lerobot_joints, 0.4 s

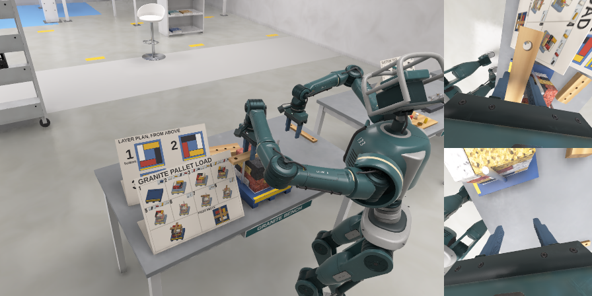R joints 119 41 -113 107 -71 81 1, 435 -169 247, 1 0 -100, 86 -50 1, 62. L joints 101 38 -84 88 -82 104 115, 499 189 299, 0 1 -100, 90 -44 0, 35. Torso joints 407. Base. Camera 91 1178 1034, 39 -73 -56, -86 -50 5
{"right_j1.pos": 118.6, "right_j2.pos": 40.8, "right_j3.pos": -112.5, "right_j4.pos": 107.1, "right_j5.pos": -71.0, "right_j6.pos": 81.2, "right_j7.pos": 0.7, "right_grip.pos": 56, "left_j1.pos": 101.3, "left_j2.pos": 37.7, "left_j3.pos": -83.9, "left_j4.pos": 87.9, "left_j5.pos": -81.8, "left_j6.pos": 103.5, "left_j7.pos": 115.1, "left_grip.pos": 32, "t1.pos": 407.4, "forward.pos": 0.0, "left.pos": 0.0, "turn_left.pos": 0.0}

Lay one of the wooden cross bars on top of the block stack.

{"right_j1.pos": 115.3, "right_j2.pos": 54.3, "right_j3.pos": -115.5, "right_j4.pos": 108.5, "right_j5.pos": -78.4, "right_j6.pos": 80.9, "right_j7.pos": -29.5, "right_grip.pos": 56, "left_j1.pos": 101.3, "left_j2.pos": 31.4, "left_j3.pos": -84.0, "left_j4.pos": 84.2, "left_j5.pos": -81.9, "left_j6.pos": 102.9, "left_j7.pos": 117.7, "left_grip.pos": 0, "t1.pos": 406.9, "forward.pos": -0.1, "left.pos": 0.2, "turn_left.pos": 0.0}
